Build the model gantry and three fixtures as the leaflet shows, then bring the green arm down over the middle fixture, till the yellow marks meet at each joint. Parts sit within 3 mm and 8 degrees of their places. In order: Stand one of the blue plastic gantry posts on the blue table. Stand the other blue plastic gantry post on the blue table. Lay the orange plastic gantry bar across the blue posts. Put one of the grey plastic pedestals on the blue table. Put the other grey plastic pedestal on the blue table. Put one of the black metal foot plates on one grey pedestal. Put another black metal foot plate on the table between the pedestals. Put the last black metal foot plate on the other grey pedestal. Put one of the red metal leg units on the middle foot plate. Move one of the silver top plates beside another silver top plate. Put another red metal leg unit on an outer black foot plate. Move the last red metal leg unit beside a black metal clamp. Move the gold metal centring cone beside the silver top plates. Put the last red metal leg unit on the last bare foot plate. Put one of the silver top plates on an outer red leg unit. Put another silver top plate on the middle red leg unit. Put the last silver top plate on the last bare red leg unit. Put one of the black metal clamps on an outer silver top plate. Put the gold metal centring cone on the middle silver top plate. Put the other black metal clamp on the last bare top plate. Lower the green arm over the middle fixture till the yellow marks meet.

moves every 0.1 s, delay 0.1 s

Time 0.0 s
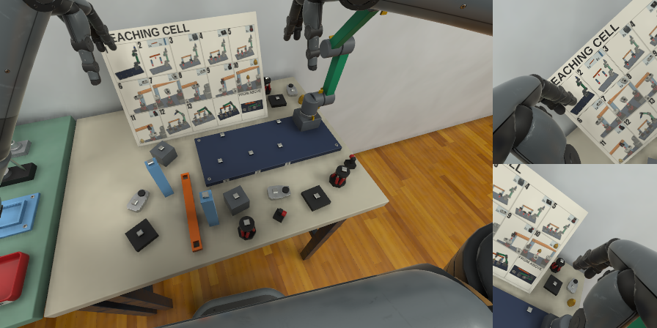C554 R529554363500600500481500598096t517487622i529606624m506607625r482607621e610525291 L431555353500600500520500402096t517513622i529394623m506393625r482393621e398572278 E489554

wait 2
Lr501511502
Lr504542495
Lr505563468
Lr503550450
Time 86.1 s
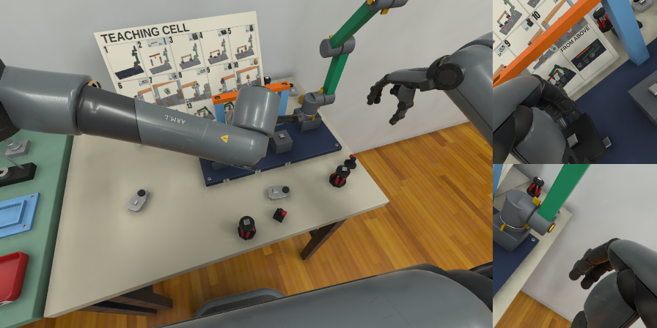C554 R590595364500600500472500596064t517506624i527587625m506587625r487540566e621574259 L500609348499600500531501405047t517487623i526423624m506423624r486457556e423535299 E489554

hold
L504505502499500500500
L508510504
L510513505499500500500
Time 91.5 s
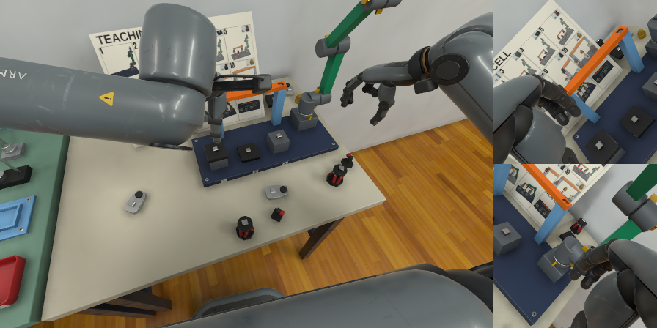C554 R570587354500600500444500583064t517506624i527587625m506587625r487540566e621573261 L486576333500600500507500400061t517492623i527414625m506414624r487460566e400517280 E489554

L501500500 B500500463
B500500457
B500500451
R501500500 B500500446
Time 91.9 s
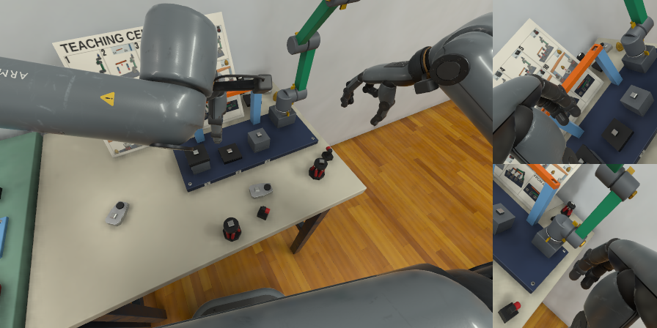C554 R570587354500600500444500583064t517506624i527587625m506587625r487540566e621573261 L486576333500600500507500400061t517492623i527414625m506414624r487460566e400517281 E489554

B500500440
L501500500 B500500436
R501500499 B500500432
B500500428
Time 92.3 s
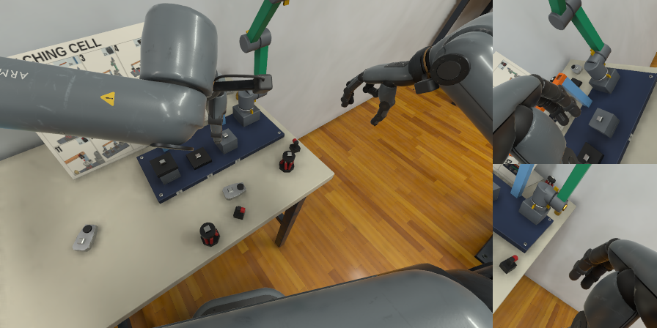C554 R570587354500600500444500583064t517506624i527587625m506587625r487540566e621573261 L486576333500600500507500400061t517492623i527414625m506414624r487460566e400517281 E489554

B500500424
B500500420
B500500418
B500500417
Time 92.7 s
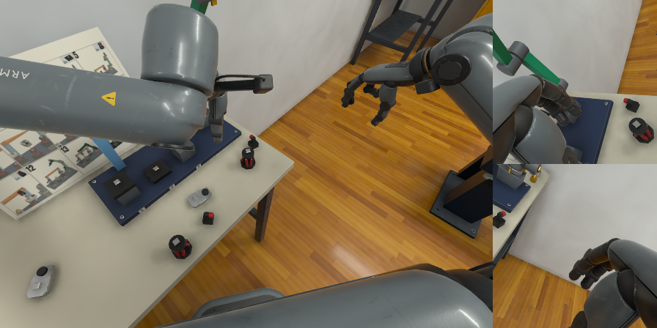C554 R570587354500600500444500583064t517506624i527587625m506587625r487540566e621573260 L486576333500600500507500400061t517492623i527414625m506414624r487460566e400517281 E489554

B500500415
L500499499 B500500414
B500500414
B500500415
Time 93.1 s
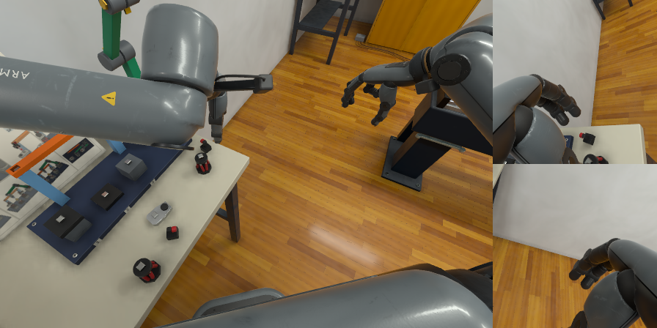C554 R570587354500600500444500583064t517506624i527587625m506587625r487540566e621573260 L486576333500600500507500400061t517492623i527414625m506414624r487460566e400517281 E489554

L500500500 B500500415
B500500417
B500500419
B500500422
